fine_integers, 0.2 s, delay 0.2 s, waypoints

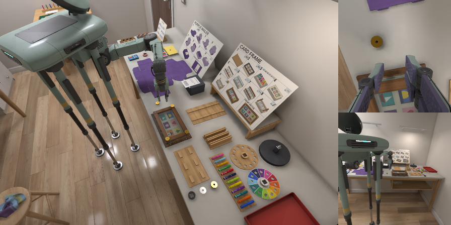R 212 -522 85, 0 0 -100, 70 -72 0, 34. Base. Camera -413 -1039 920, 51 38 -77, 56 -83 -4
21151,-52211,8513,29072,11832,5,3356,0,0,0

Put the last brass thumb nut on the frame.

21028,-50218,7554,25077,18870,13,3356,41,34,0
